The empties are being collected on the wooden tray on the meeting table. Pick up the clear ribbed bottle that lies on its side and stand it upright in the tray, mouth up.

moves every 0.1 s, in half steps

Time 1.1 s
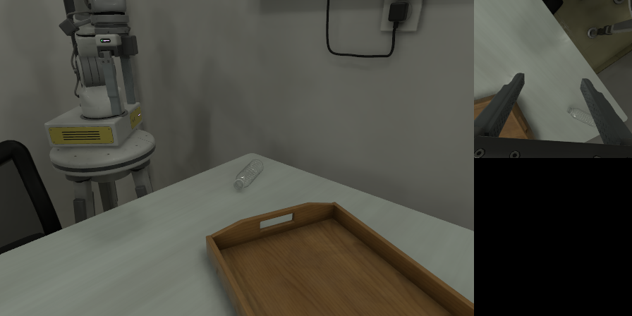C523 R438541416500600500501500600080e399444485

R500500500500500500493
R513506505501496498500
R534518511500492494500
R558530521500482489500
R574538525500472483500
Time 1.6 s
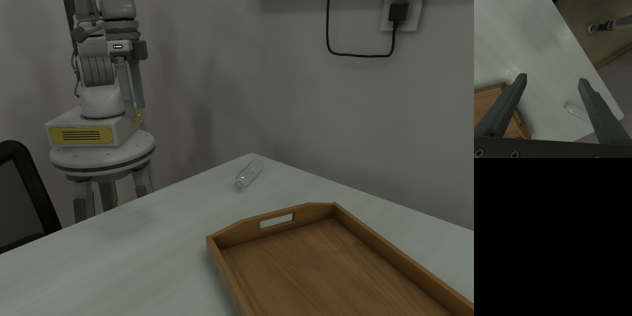C523 R445544419504600500494500600073e400445484

R585544531502466479500
R591546531504464478500
R590548533504464478500
R589548535506464479500
R587548536506464479500
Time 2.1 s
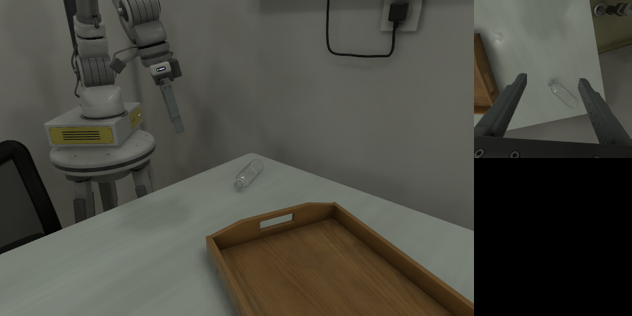C523 R466555427520598508465500594073e405447478

R587548536509464478500
R583550535511464478500
R581552536512464479500
R580552538512464481500
R575552538512464481500
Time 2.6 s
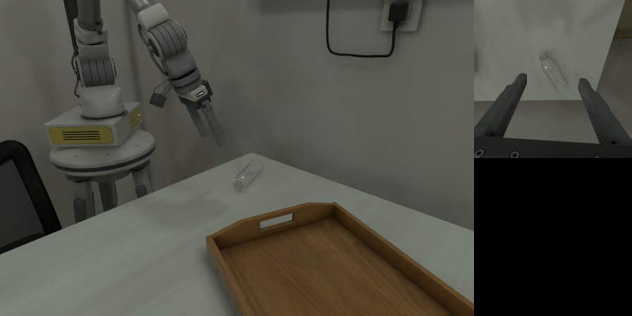C523 R485567435531592524439500580073e412455465

R569552538514464482500
R563554537515464482500
R556554537517466485500
R551554535517466485500
R543552534517466485500
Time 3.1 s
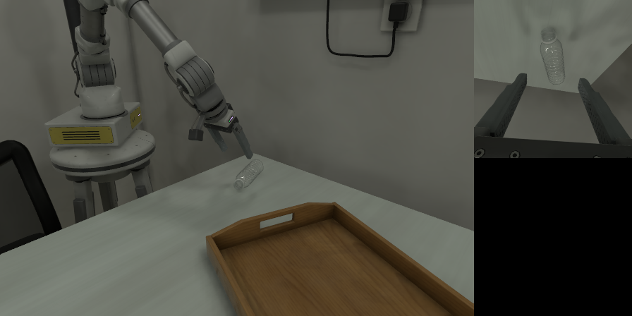C523 R499580444532584545419500559073e420470449

R533548530516468487500
R524544527514472491500
R517542524511478494500
R511532517508486497500
R505516510
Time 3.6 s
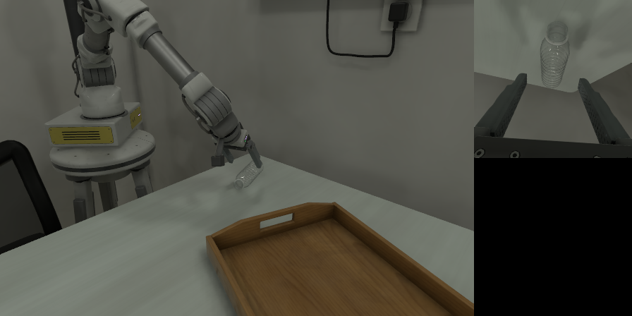C523 R503589450527577558410500543073e426484440

hold
hold
hold
R503518508500500500497
R507538516500500500496
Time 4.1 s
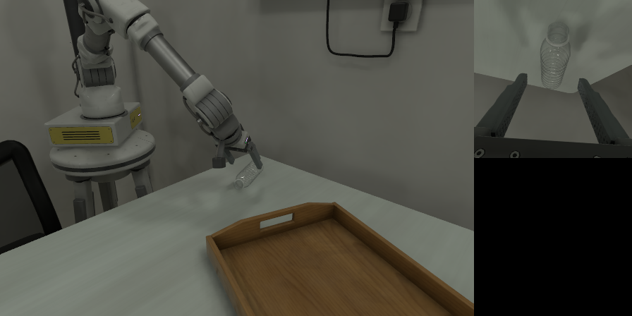C523 R503591450527577558410500543069e427485440

R510558523
R510560523500500500497
R508548518
R506530513500502500497
R504514506
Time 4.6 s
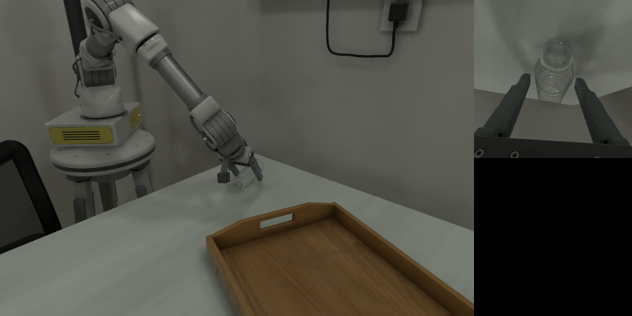C523 R505602455527577558410500543063e431492438

R501504503500500500497
hold
R500500500500500500497
hold
R500500500500500500497
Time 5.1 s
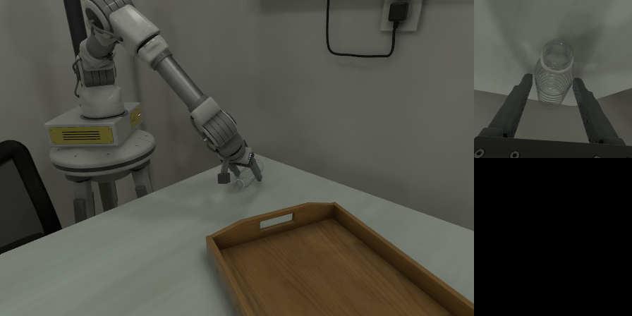C523 R506602455527577558410500543057e431493438

hold
R500500500500500500497
hold
R500500500500500500497
hold
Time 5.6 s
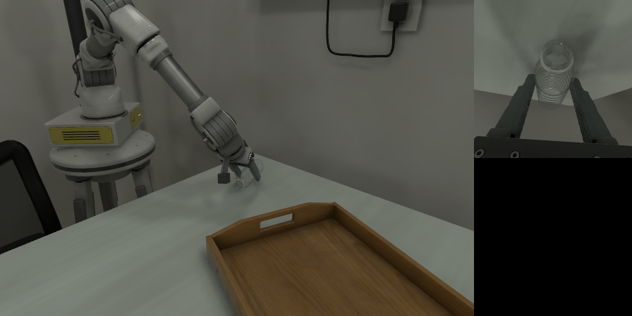C523 R505602455527577558410500543048e431493438

R500500500500500500497
hold
R500500500500500500497
hold
hold
hold
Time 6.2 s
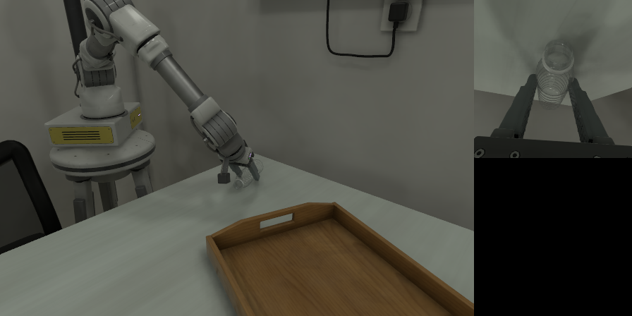C523 R505602455527577558410500543043e431493438

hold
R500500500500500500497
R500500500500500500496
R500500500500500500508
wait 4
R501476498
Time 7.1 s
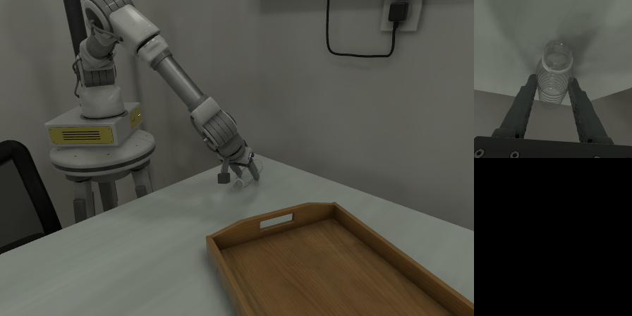C523 R505602455527577558410500543042e431493438

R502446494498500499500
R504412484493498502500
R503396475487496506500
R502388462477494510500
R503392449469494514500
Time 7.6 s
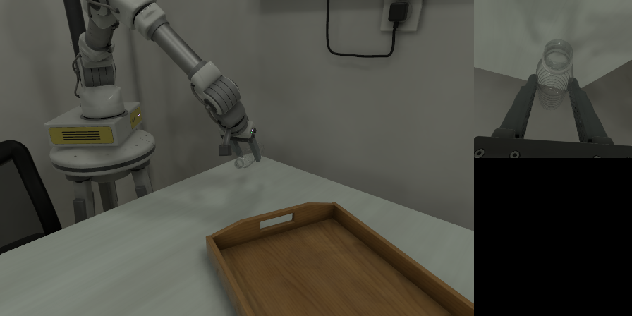C523 R506583451524582552409501541042e429480445

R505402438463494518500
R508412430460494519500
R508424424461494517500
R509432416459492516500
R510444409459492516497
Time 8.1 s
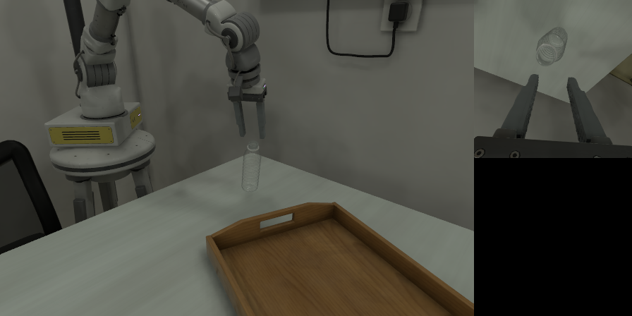C523 R508563434510596526407500536041e432470458

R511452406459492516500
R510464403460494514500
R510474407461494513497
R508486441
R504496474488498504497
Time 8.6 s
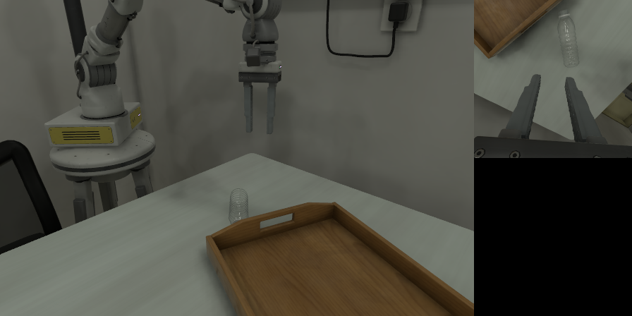C523 R510555414499600496405500531035e440474461

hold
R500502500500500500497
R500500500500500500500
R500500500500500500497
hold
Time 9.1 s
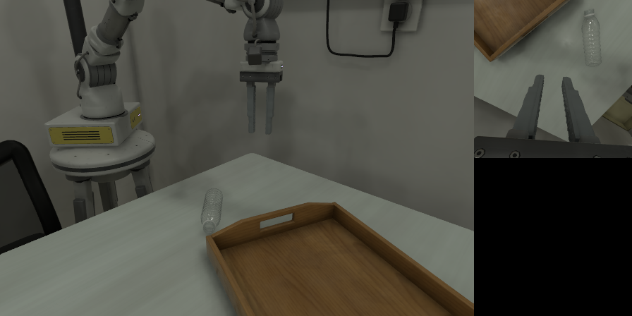C523 R510554413499600495405500531026e440474461

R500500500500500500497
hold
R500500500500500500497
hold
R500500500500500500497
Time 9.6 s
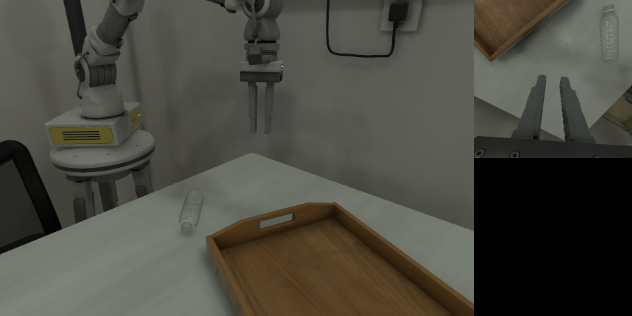C523 R510554413499600495405500531020e440474461

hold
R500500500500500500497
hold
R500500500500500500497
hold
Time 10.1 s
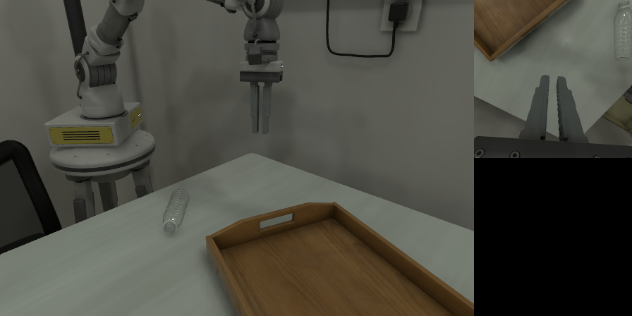C523 R510554413499600495405500531011e440474461

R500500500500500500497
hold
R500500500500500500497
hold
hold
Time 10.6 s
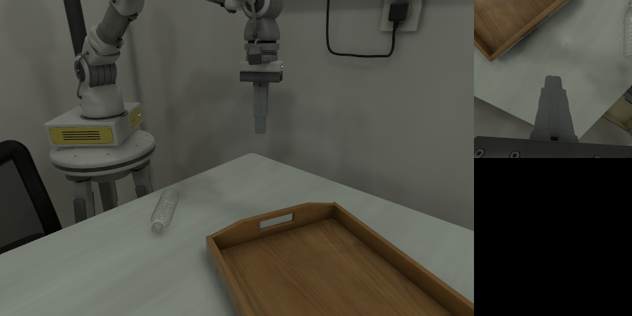C523 R510554413499600495405500531000e440474461

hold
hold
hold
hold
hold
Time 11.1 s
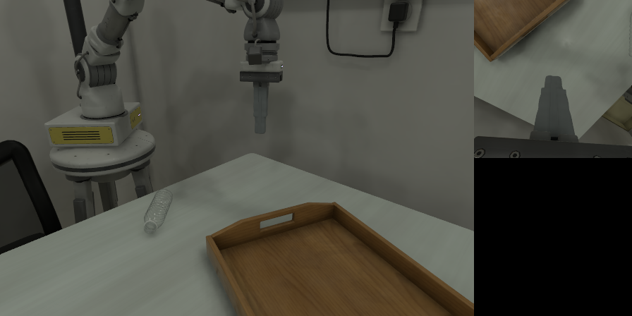C523 R510554413499600495405500531000e440474461

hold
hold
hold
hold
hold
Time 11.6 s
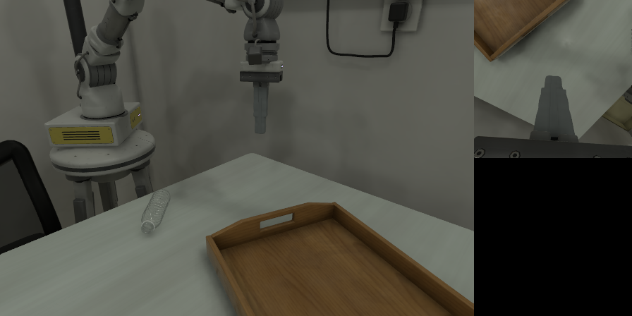C523 R510554413499600495405500531000e440474461

R477508493503498499540
R450514485507496498540
R420522475515494495540
R406528472519490495540
R394534469522488494540
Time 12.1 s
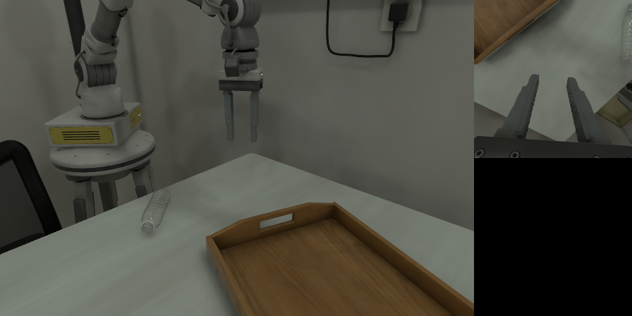C523 R498558409501600503404500527047e432471457

R391534470522488494527
R393536471524488494500
R394538474523488496500
R394544476525488497500
R395548478525486497500
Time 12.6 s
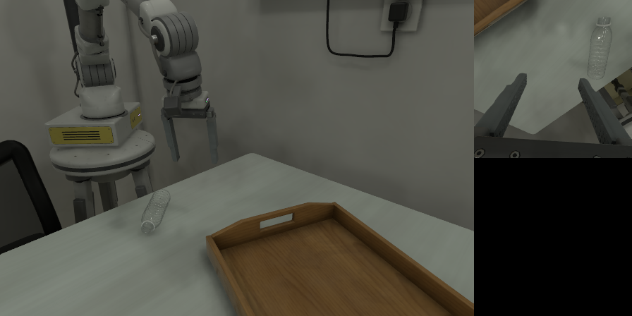C523 R473567403504598521402500518074e417471447

R399556484527486498500
R403562490527486496500
R415568499529486496500
R432570508529484498500
R457568517523486501500
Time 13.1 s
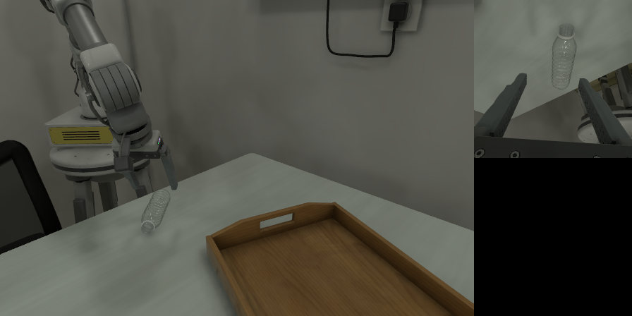C523 R452581401503590543400501506074e408481434

R475558520517490500500
R490536515
hold
R500502500500500500500
hold
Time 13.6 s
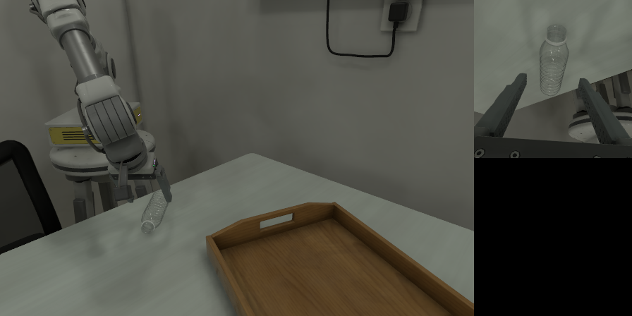C523 R448589404501587550400500501074e408487431

hold
R501518509500500500497
R501540520500500500496
R502560529
R502564529500500500497
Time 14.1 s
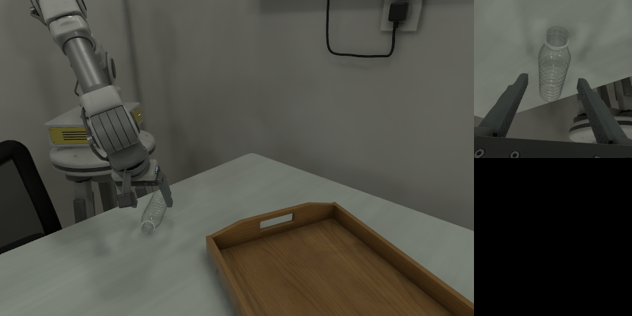C523 R449595406501587550400500502070e408489430

R502552522
R500532515500500500497
R500514506
R499506502500500500497
hold
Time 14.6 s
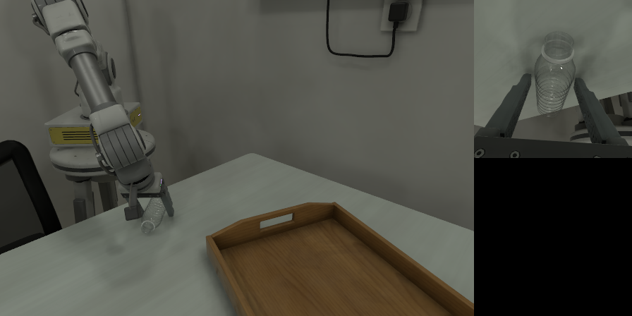C523 R449603410501586550400500501061e409492428

R500500500500500500497
hold
R500500500500500500497
hold
R500498500500500500497
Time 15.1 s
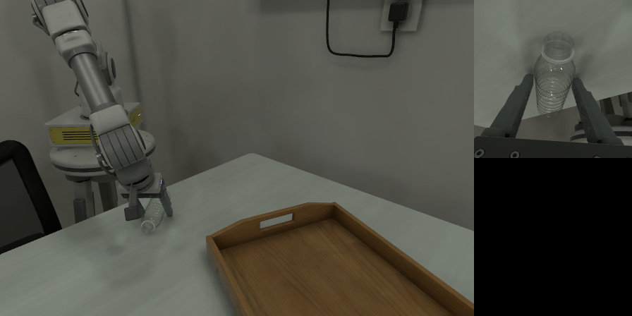C523 R449603410501586550400500501055e409492428

hold
R500500500500500500497
hold
R500500500500500500497
hold
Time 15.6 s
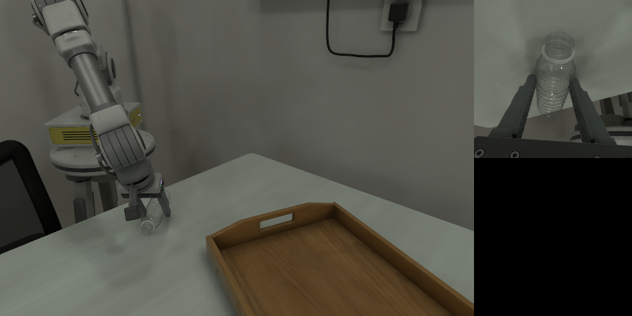C523 R449603410501586550400500501046e409492428

R500500500500500500497
hold
hold
hold
R500500500500500500497
R500500500500500500496
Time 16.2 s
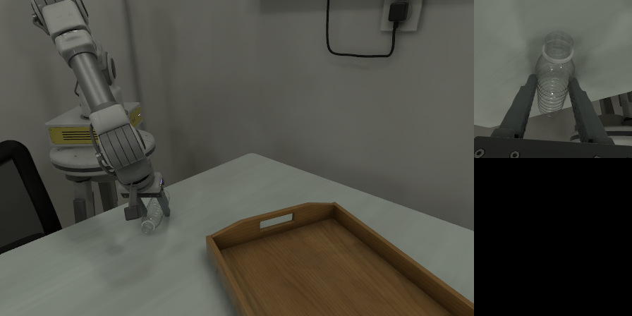C523 R449603410501586550400500501043e409492428

R500500500500500500508
hold
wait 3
R502478501
R507452498497502501500
R514422491489502502500
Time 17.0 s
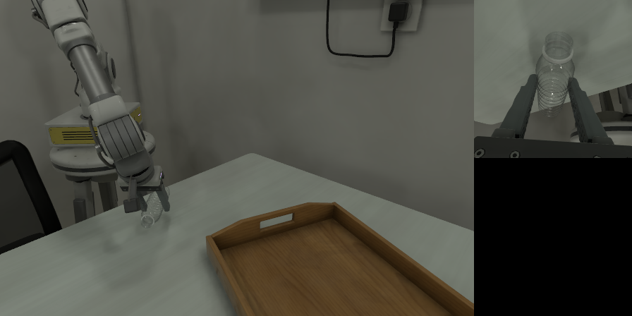C523 R449597409501587549400500502042e408489430

R524408482480500501500
R532404474470498501500
R536416469463500501500
R542426463459500501500
R548434459459500501500
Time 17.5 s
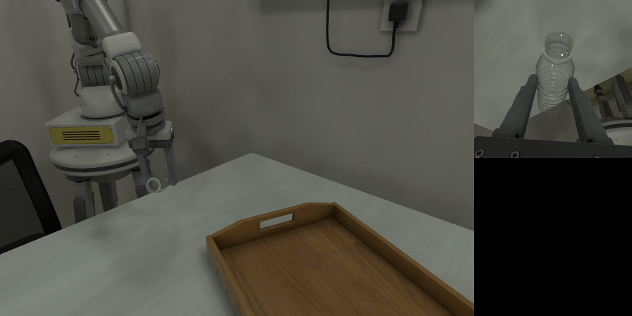C523 R458578403500597525400500502042e410473442

R554442455459500501500
R557448453459500501500
R560456450457500500500
R565462450456500502500
R565470448459500501500
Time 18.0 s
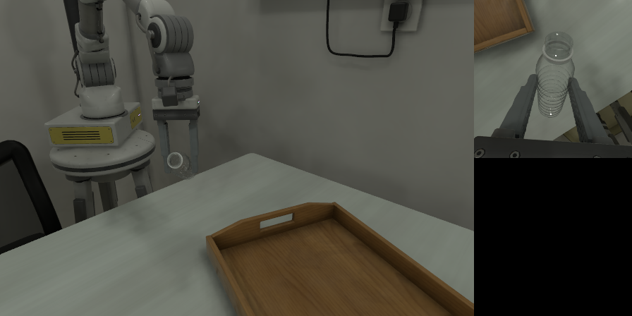C523 R471567392499600491400500502042e418466452

R566476446459500501500
R566484446457500500500
R565490448457500500500
R567496449457500500500
R565500448459500501500
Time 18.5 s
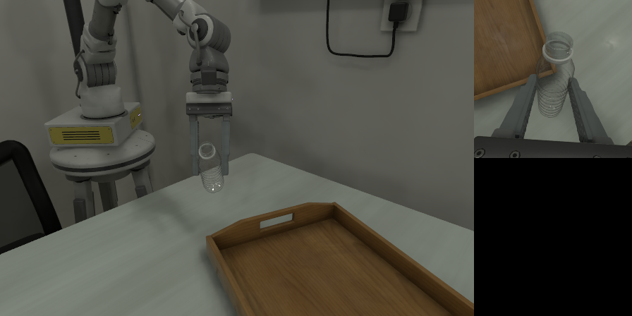C523 R485564381499592462400500502042e430468458

R565508450458500503500
R560512450456500502500
R556518455457500500500
R553522458457500500500
R549528461457500500500
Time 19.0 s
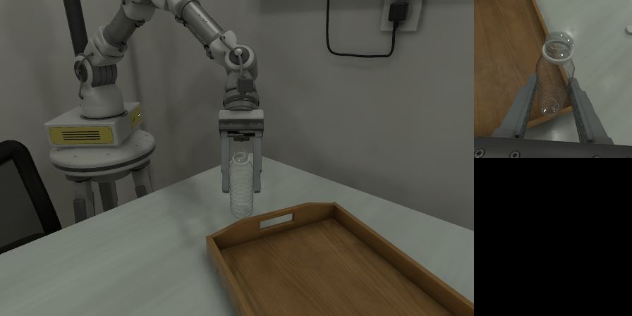C523 R499567370498575434400500503042e447478465

R546534464458498503500
R538536470461498502500
R532540474465500501500
R524544482474500501500
R518544488485500500500
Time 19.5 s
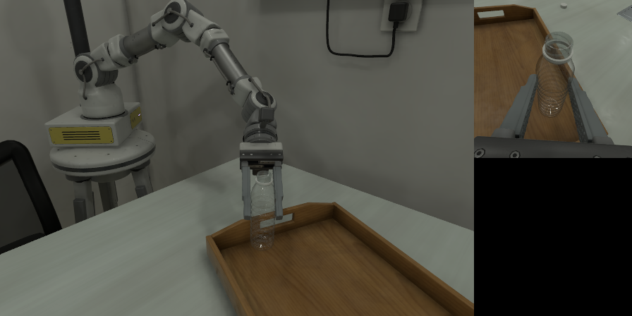C523 R509576362498551414400499502042e464497474

R509530493
R503514497498500499500
hold
hold
hold
R500512500
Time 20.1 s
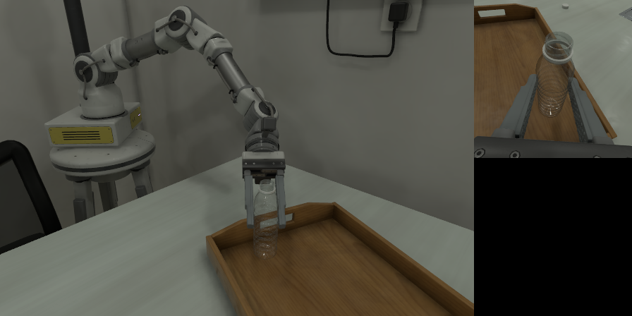C523 R510579362498550413400499502042e466502474

R500524500
R500536500
R500536500
R500528500
R500518500
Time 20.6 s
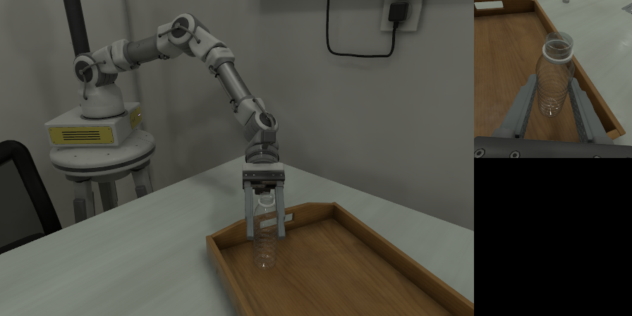C523 R510586362498550413400499502042e468507474

R500508500
hold
hold
R500502500500500500526
hold
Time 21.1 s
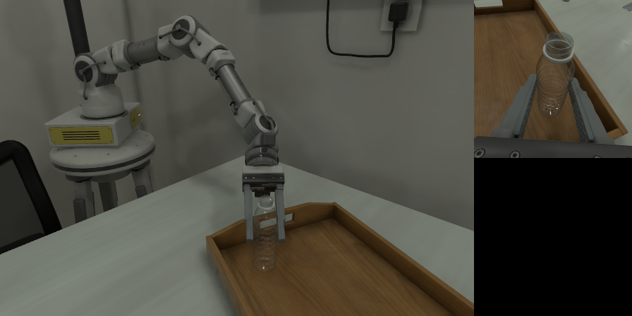C523 R509587362498550413400500502044e468508474

R500500500
hold
R502494507500500500512
R501486520
R502470539
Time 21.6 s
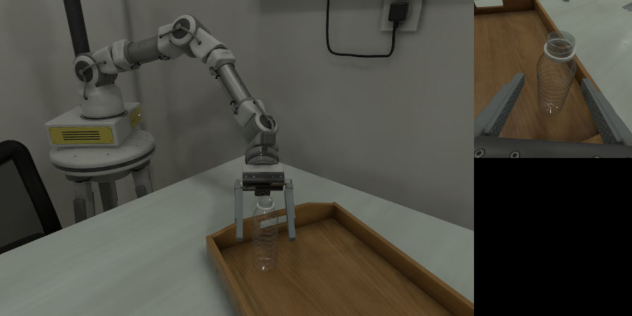C523 R510586363498550413400500502080e468507475

R501452558
R501438569
R501428569
R501428563
R502428556
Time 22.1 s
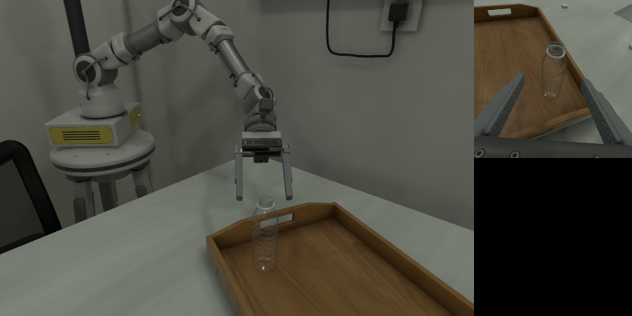C523 R510572378499550413400500502080e466492487

R501434548
R501446537
R499464523
R501482513
hold
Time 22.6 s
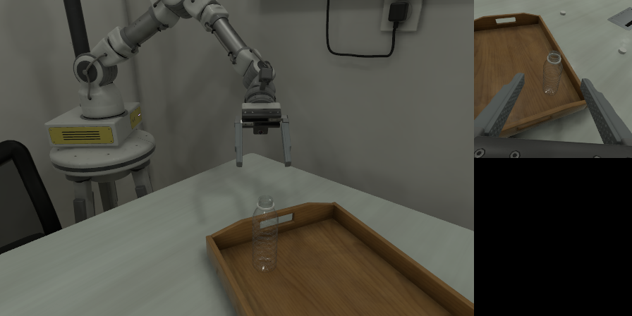C523 R510561386498550413400500502080e462483493

R500500500
hold
hold
hold
hold
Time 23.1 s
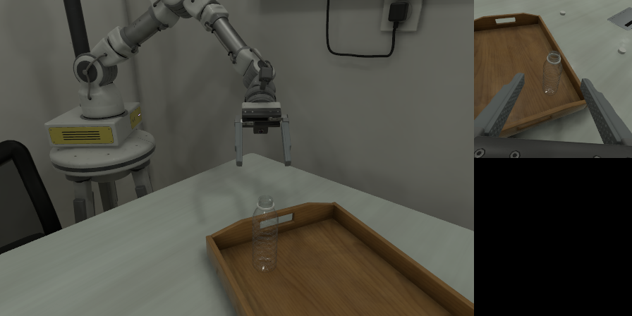C523 R510561386498550413400500502080e462482493

hold
hold
hold
hold
hold
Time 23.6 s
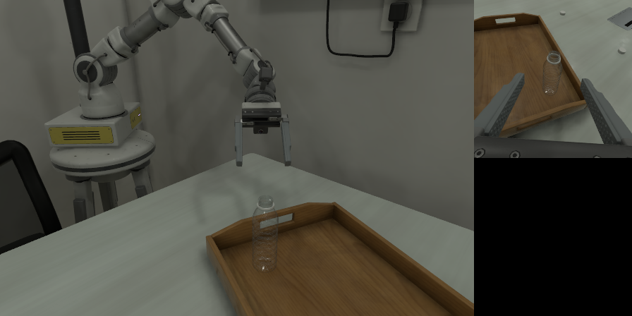C523 R510561386498550413400500502080e462483493

done
